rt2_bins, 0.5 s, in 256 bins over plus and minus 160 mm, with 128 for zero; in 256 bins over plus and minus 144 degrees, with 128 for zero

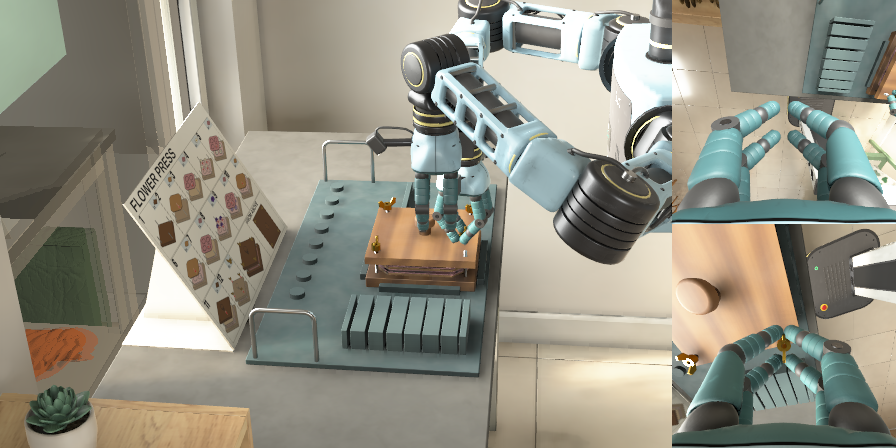R 354 -65 118, 0 -1 -100, -94 33 -1, 0, tips 19 -8 131, 19 8 131, -19 8 131, -19 -8 131. L 392 262 316, 0 0 -100, 0 -100 0, 8, tips 19 12 131, 19 -12 131, -19 -12 131, -19 12 131. Base. Camera 365 1614 1028, 11 -88 -47, -99 -9 -5

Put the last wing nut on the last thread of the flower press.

0 128 127 126 128 128 128 254 128 128 128 128 128 128 128 128 128 128 128 128 128 128 128 128 128 128 238 128 128 128 128 128 128 128 128 128 128 128 128 128 128 128
